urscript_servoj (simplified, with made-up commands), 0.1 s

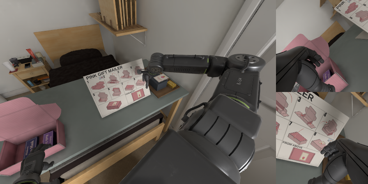R joints 5 92 -13 121 60 -67 73, 442 -416 1017, -5 12 -99, 83 -54 -11, 64, tips 13 2 104, 18 78 105, 4 78 105, -11 79 102, -23 79 90. L joints -7 37 -22 137 1 -53 33, 442 149 947, 45 -12 -88, -85 23 -47, 55, tips 13 -6 105, 18 -73 105, 4 -73 105, -10 -74 102, -23 -75 92. Torso joints 774. Base. Head -42 46. Camera 112 -54 1445, 51 -46 -72, -67 -74 0
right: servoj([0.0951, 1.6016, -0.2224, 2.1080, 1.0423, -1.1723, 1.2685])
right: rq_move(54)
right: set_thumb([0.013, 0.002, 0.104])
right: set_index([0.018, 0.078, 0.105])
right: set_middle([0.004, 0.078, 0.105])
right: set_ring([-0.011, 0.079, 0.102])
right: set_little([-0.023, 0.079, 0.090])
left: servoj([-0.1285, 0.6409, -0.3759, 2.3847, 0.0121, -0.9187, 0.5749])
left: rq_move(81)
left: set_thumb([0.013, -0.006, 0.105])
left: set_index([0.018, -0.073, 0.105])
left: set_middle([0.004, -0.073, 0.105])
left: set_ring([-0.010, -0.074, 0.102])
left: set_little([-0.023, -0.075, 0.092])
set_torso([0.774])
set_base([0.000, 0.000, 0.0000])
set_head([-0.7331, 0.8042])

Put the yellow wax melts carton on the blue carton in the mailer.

right: servoj([0.0546, 1.5967, -0.2812, 1.9740, 0.9612, -1.1226, 1.3923])
right: rq_move(74)
right: set_thumb([0.013, 0.010, 0.105])
right: set_index([0.018, 0.074, 0.106])
right: set_middle([0.004, 0.076, 0.105])
right: set_ring([-0.011, 0.078, 0.102])
right: set_little([-0.023, 0.079, 0.091])
left: set_little([-0.023, -0.076, 0.092])
set_base([0.000, 0.000, -0.0004])
set_head([-0.7348, 0.8037])
